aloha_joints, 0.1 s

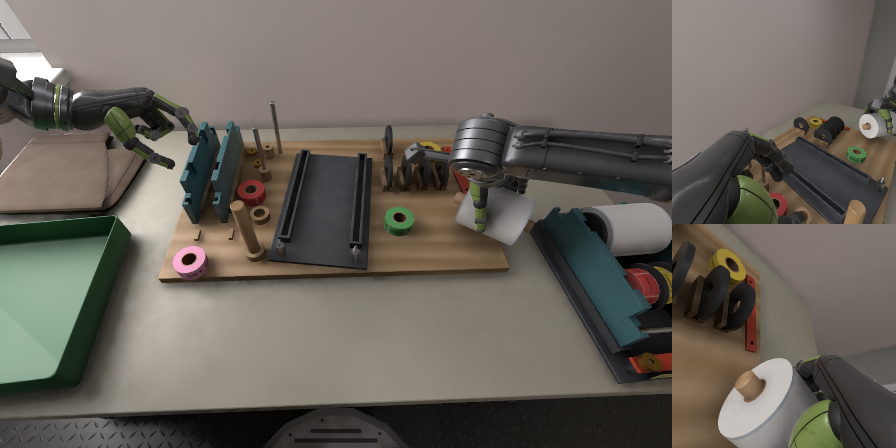R joints 92 45 -104 107 52 -99 89, 492 -287 93, -18 -29 -94, 84 -54 1, 84, tips 16 -1 124, 21 98 125, 4 98 125, -12 98 122, -28 94 107. L joints 44 48 -15 87 102 -81 -2, 506 247 222, -20 -62 -75, -84 50 -19, 40, tips 15 -19 124, 24 -75 125, 6 -74 125, -10 -40 66, -22 -39 59. Torso joints 343. Base. Head 0 52. Camera 99 0 545, 62 0 -79, 0 -100 0
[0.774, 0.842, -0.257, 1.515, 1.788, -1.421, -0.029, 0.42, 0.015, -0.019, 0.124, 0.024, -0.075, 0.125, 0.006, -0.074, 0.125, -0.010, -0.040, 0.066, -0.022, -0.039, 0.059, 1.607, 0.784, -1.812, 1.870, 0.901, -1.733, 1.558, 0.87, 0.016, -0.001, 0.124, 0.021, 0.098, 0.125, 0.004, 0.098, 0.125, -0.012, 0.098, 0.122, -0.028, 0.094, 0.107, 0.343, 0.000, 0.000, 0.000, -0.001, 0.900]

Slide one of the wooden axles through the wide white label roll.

[0.770, 0.921, -0.225, 1.511, 1.794, -1.482, -0.156, 0.43, 0.015, -0.019, 0.124, 0.024, -0.075, 0.125, 0.007, -0.075, 0.125, -0.010, -0.040, 0.066, -0.021, -0.039, 0.059, 1.589, 0.781, -1.839, 1.859, 0.885, -1.709, 1.575, 0.72, 0.015, 0.032, 0.122, 0.021, 0.083, 0.127, 0.004, 0.087, 0.125, -0.012, 0.093, 0.123, -0.028, 0.095, 0.108, 0.340, 0.000, 0.000, 0.000, -0.001, 0.900]
